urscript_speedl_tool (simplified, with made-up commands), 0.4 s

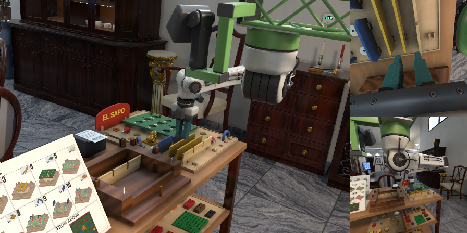R 76 591 1405, 0 100 0, 84 0 -54, 24. Base. Camera 720, 3 35 94, 100 -8 0

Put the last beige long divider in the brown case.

speedl(in_tool([0.192, 0.056, 0.064, 0.00, 0.00, 0.00]), a=5)
rq_move(191)
set_base([0.000, 0.000, 0.000])
